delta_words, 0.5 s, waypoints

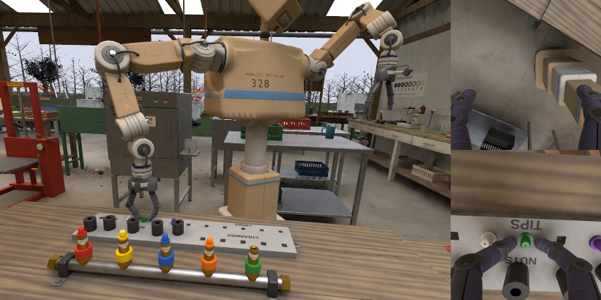R -256 398 687, 0 100 0, 100 0 -7, 21, tips 0 -19 146, 0 19 147. L 602 14 903, 0 100 0, -90 0 -44, 126, tips 0 75 146, 0 -74 147. Base. Camera 1275, 1 23 97, 100 -4 0

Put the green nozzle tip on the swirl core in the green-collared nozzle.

R right 0 tipaway 0 close 13t500507500i500493500 L right 0 tipaway 0 B500500500
